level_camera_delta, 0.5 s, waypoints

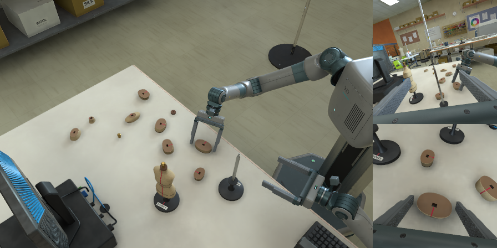R 88 1297 934, -23 81 -53, -92 0 40, 111. L 326 1030 623, -82 7 57, 58 10 81, 128. Base. Camera 2048, 0 77 64, 100 0 0

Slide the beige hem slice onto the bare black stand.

R500497500500500500463 L500500500
